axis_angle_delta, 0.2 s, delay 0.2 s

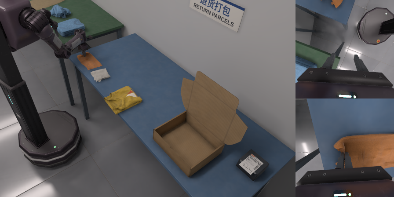R 507 -28 814, 5 -1 -100, -27 -96 0, 2. L 408 202 942, 7 -5 -100, -100 0 -7, 60. Base. Camera -608 -1486 2042, 59 41 -70, 60 -80 4

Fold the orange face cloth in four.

right position: -0.3 -0.7 -0.5; rotation: -0.91 0.42 0.00 0.5; gripper: 0.0
left position: 0.0 0.0 0.0
base: 0.0 0.0 0.0
